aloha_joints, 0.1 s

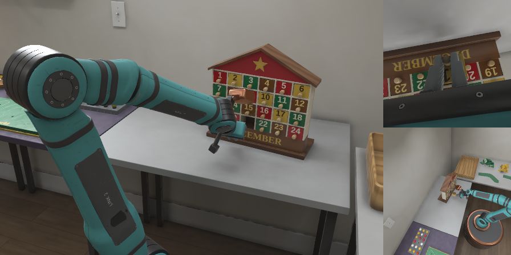R joints 13 -22 140 49 23 -62, 542 -44 79, 74 13 -66, -17 99 1, 13. Base. Camera -545 -535 671, 77 47 -43, 52 -85 1
[0.227, -0.383, 2.450, 0.860, 0.395, -1.083, 0.11, 0.000, 0.000, 0.000]

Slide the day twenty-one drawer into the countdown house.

[0.197, -0.379, 2.456, 0.751, 0.282, -0.895, 0.08, 0.000, 0.000, 0.000]
